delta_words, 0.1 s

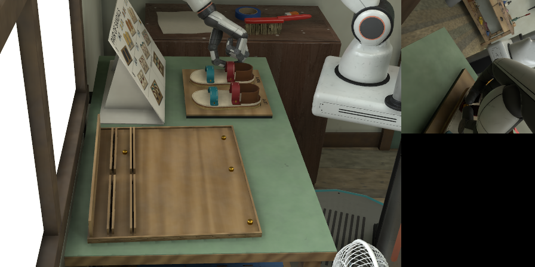R 132 886 1790, 2 93 -36, 99 3 12, 0, tips 23 52 154, 26 79 157, 10 64 89, -14 61 80, -31 60 72. Base. Camera 923, 2 54 84, 100 -4 0

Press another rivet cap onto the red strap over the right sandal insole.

R down 8 tipaway 0t501508496i501493496m500500500r500500500l501500500
